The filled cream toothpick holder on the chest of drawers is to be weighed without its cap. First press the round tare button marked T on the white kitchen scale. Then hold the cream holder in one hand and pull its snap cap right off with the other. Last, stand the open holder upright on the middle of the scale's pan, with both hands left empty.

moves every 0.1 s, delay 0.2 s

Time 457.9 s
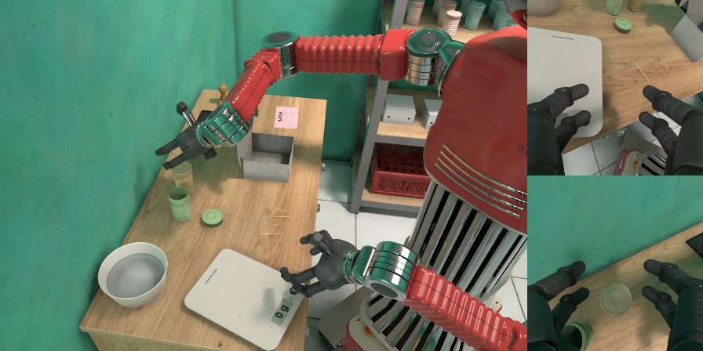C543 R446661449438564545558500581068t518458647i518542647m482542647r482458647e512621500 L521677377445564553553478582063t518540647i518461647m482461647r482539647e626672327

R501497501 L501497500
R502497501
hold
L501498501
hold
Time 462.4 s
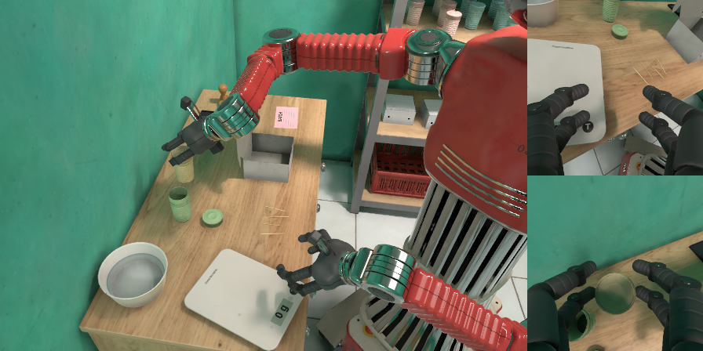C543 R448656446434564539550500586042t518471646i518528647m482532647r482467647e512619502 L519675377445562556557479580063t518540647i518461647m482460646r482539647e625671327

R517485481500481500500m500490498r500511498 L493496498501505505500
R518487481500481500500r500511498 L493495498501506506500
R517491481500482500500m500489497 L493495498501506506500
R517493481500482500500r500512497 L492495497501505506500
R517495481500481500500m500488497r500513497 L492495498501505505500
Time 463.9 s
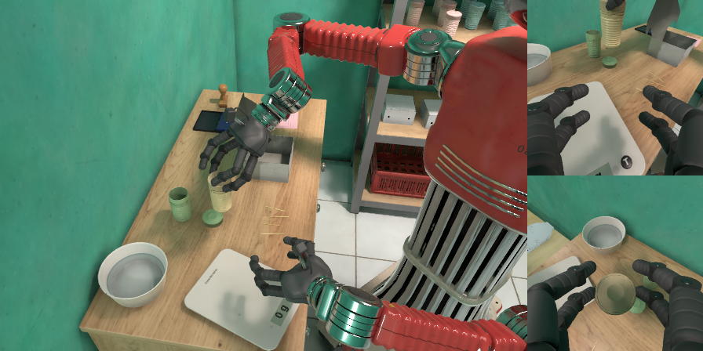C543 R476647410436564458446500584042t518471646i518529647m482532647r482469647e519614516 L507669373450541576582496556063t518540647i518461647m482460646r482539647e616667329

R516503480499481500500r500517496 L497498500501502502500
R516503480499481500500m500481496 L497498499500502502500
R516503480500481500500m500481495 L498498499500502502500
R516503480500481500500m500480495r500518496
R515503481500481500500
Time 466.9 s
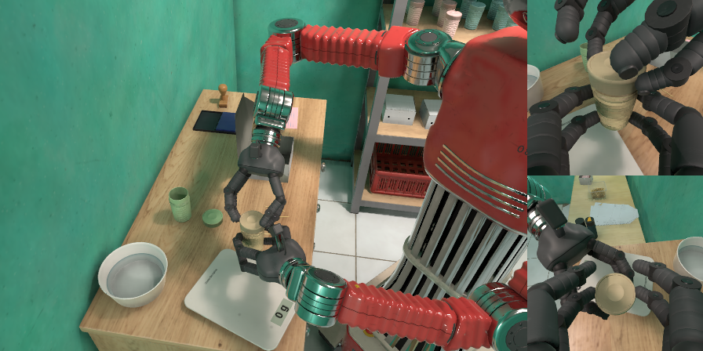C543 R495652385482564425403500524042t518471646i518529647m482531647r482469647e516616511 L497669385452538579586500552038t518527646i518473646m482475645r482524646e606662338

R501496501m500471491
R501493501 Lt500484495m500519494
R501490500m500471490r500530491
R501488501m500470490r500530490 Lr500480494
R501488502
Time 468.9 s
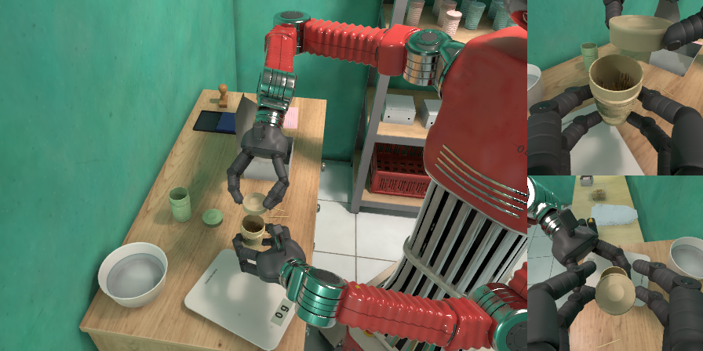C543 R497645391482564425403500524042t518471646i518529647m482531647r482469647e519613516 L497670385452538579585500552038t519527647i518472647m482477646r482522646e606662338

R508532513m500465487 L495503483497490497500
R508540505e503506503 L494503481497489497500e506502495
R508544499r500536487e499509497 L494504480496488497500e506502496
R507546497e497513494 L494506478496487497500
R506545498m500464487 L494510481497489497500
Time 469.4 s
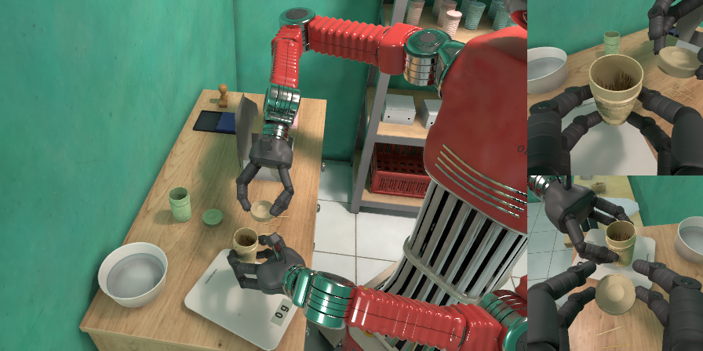C543 R500661398482564425403500524042t518471646i518529647m482531647r482469647e524615523 L493672376440544567574500567038t519527647i518472647m482477646r482522646e608663334

R505542499m500464486r500536486 L496515487497492497500
R504535499 L498516492498494499500
R502526500m500463486r500537486 L500515496
R501519500t500496500i500504500m500467487r500533487 L500512499
R500514501t500493500i500508500m500470489r500530489 L500510501
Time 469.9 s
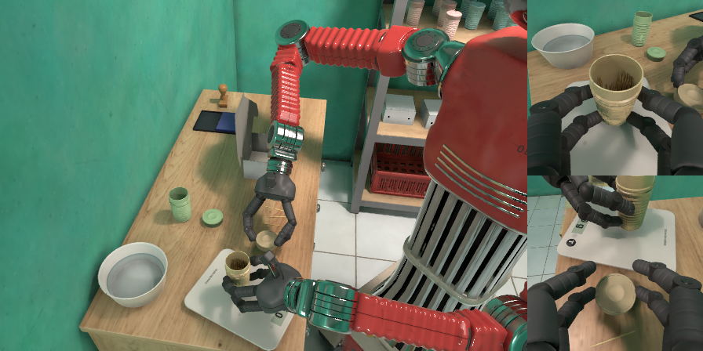C543 R503684397482564425403500523042t518471646i518529647m482531647r482469647e522623520 L491679367432550554562500578038t519527647i518472647m482477646r482522646e611665333

R500508501t500490500i500510500m500474491r500525491 L501506501
Rt500490500i500511500m500479493r500520493
Rt500489500i500512500m500485495r500515495 L501499500
Rt500492500i500510500m500489496r500511497
Rt500495500m500492497r500508498
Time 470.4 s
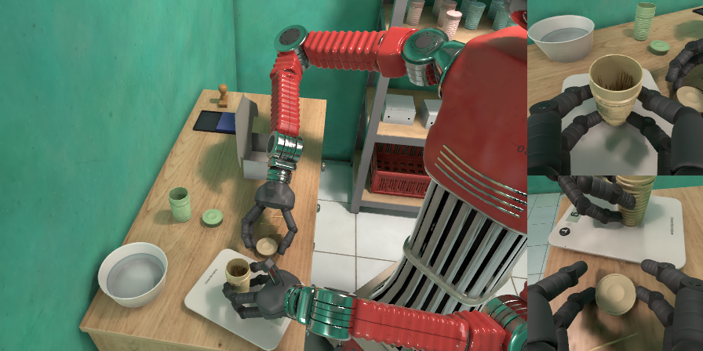C543 R503690397482564425403500523065t518459646i518540647m482531646r482469646e522626518 L491684367432550554562500578038t519527647i518472647m482477646r482522646e612666334

Rm500494498r500505499
Rm500497499r500502499
Rm500501500r500499500 Lt500491498i500513497m500509497r500491497
Rm500503501r500496500 Lt500501500i500501500m500501500r500499500
Rm500506501r500494501 Li500499500m500499500r500501500
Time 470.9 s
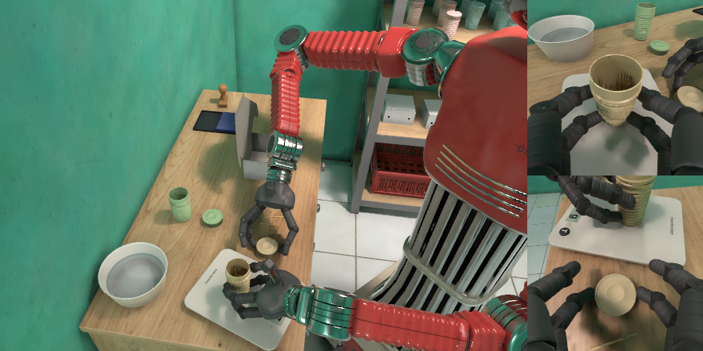C543 R503690397482564425403500524080t518452647i518548647m482533645r482467645e522626518 L491684367432550554562500578039t519527647i518472647m482477646r482522646e612666334

Rm500509501r500490501
Rm500511501r500489501 Lt500500499i500499500m500499500r500501500
Rm500509500r500491500 Lt500501500m500499500r500501500
Rm500506500 Lt500505500i500496500m500495500r500505500
Lt500508500i500492499m500490500r500511500
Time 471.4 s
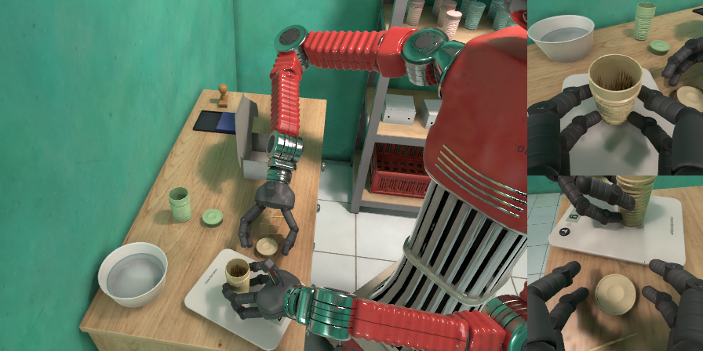C543 R503690397482564425403500524080t518452647i518548647m482544647r482456647e522626518 L491684367432550554562500578043t519529646i518470647m482476646r482524646e612666334

Lt500508500i500492500m500488501r500513501
Li500495500
Lt500502500r500505500
hold
hold
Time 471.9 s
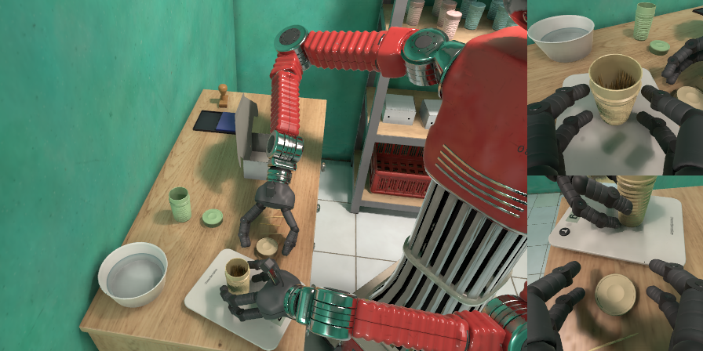C543 R503690397482564425403500524080t518452647i518548647m482548647r482453646e522626518 L491684367432550554562500578060t519538647i518462647m482463647r482537647e612666334

hold
R501488501t500497500i500502500m500503500r500497500 L507495496t500503500i500497500m500496500r500504500
R501475502 L514491490500500499500t500507500i500493500m500492500r500507500
R502463506i500502500 L520487485499500498500t500509500i500490500m500490500r500510500
R503456510 L524482482498500497500t500509500i500490500m500490500r500509500
R504455513 L527477479496501496500e515495479
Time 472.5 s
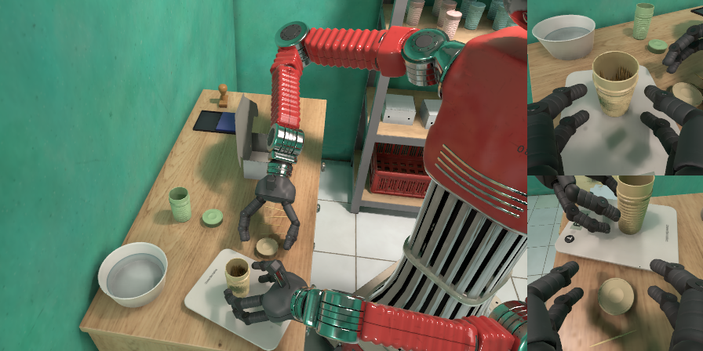C543 R503683398482564425403500524084t518450647i518549647m482550647r482450646e523624520 L494681364433551554562500578070t519543647i518458647m482457647r482543647e614667331

R504459513 L527474479495501495500
R503468511 L525474481495500494500
R503479507 L520478484496500494500r500501500
R501489503 L514483488497500495500
L510489493498501497500
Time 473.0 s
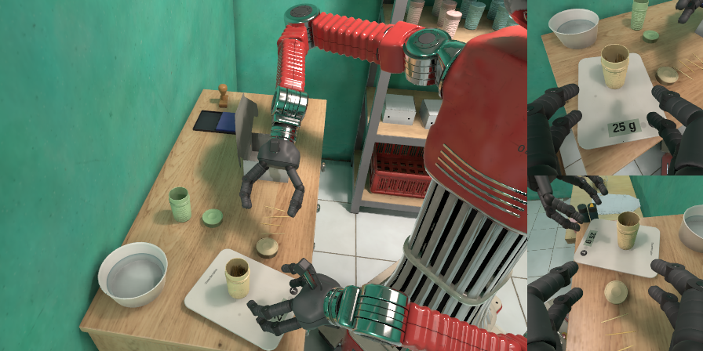C543 R505663404482564425403500524085t518449647i518550647m482550647r482450646e527614528 L508670353437561549562501578085t519550647i518450647m482450647r482550647e622663320

R500498501 L506493497
hold
hold
hold
hold
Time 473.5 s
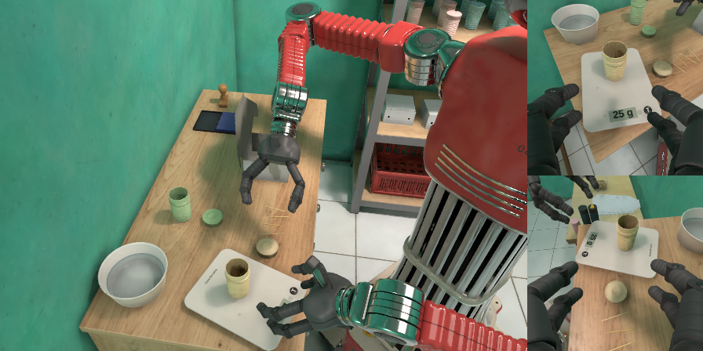C543 R505661404482564425403500524085t518449647i518550647m482550647r482450646e528613529 L512666350440564548563500578085t519550647i518449647m482450647r482550647e623660315

hold
hold
hold
hold
hold
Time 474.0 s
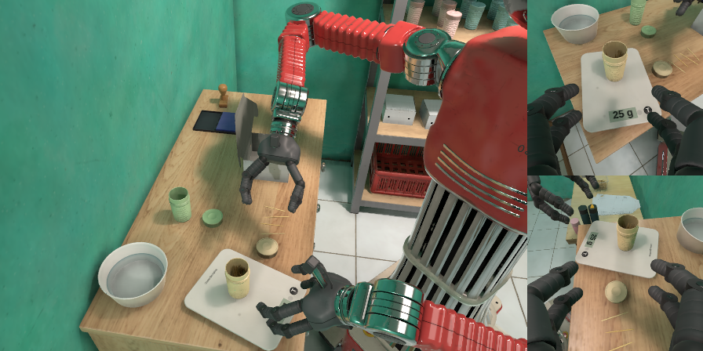C543 R505661404482564425403500524085t518449647i518550647m482550647r482450646e528613529 L512666350440564548563500578085t519550647i518449647m482450647r482550647e623660315

hold
hold
hold
hold
hold
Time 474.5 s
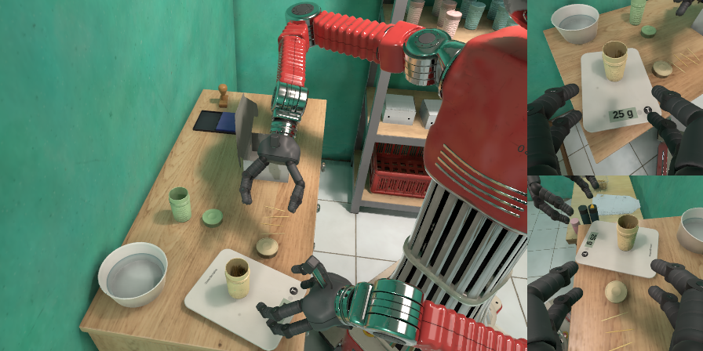C543 R505661404482564425403500524085t518449647i518550647m482550647r482450646e528613529 L512666350440564548563500578085t519550647i518449647m482450647r482550647e623660315

done
